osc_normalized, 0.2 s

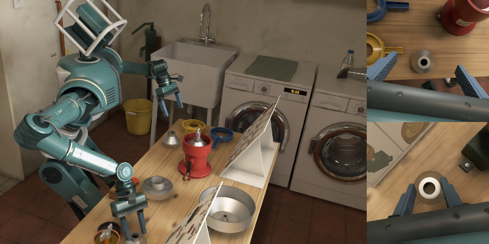R 286 -546 39, 28 -41 -87, -82 -57 1, 47. L 393 100 190, 36 -25 -90, -57 -82 0, 110. Base. Camera 370 -1428 914, 4 89 -46, 100 -1 7

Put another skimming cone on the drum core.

[-0.001, 0.000, -0.003, -0.009, -0.011, -0.002, 0.51, 0.000, 0.000, 0.000, 0.000, 0.000, 0.000, -1.00, 0.000, 0.000, 0.000]
